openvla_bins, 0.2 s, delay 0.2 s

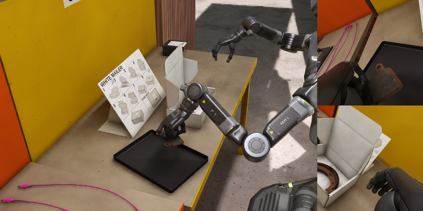R 332 -244 1897, -17 91 37, -98 -18 -2, 48, tips 15 15 125, 21 78 126, 4 78 125, -13 79 122, -27 80 109. L 56 129 1493, 4 85 52, 94 -21 27, 29, tips 17 -18 108, 16 -80 108, 6 -45 63, -10 -43 57, -22 -41 51. Base. Camera 1810, -5 -85 -52

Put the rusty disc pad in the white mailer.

128 128 128 128 128 128 128 128 128 128 128 128 128 128 128 128 128 128 128 128 128 128 150 107 153 129 152 144 38 128 128 128 128 128 128 128 128 128 128 128 128 128 128 128 128 128 128
